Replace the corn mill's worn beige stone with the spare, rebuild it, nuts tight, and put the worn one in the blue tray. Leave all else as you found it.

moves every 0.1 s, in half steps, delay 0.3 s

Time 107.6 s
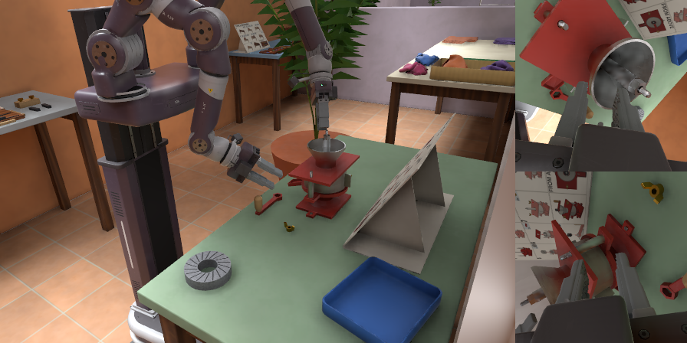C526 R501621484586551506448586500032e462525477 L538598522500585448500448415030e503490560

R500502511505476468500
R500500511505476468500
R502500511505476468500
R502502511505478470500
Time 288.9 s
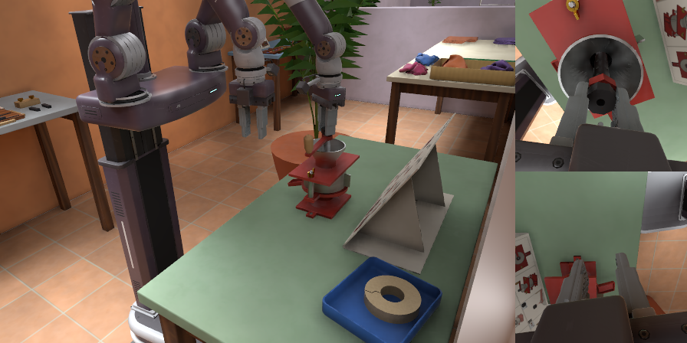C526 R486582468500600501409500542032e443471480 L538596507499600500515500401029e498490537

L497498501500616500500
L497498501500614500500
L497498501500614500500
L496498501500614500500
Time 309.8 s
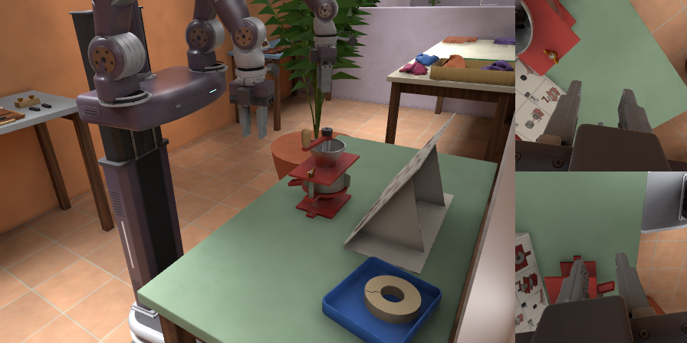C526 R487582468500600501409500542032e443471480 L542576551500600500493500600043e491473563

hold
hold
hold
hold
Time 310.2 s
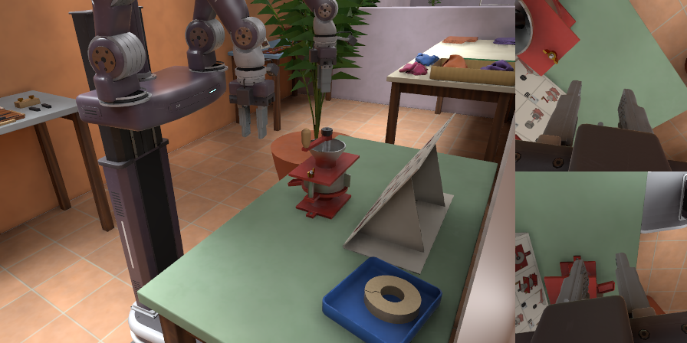C526 R487582468500600500409500542032e443471480 L542576551500600500493500600043e491473563

hold
hold
hold
hold
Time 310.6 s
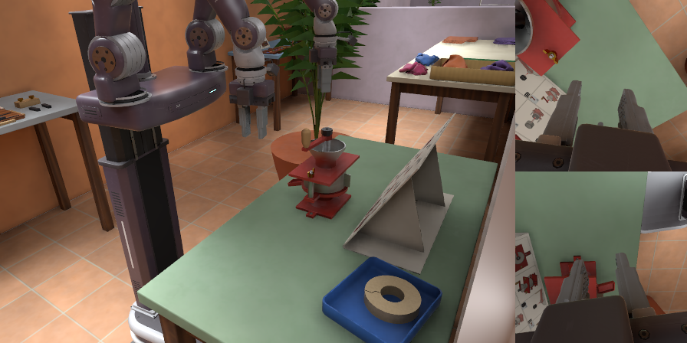C526 R487582468500600501409500542032e443471480 L542576551500600500493500600043e491473563

done
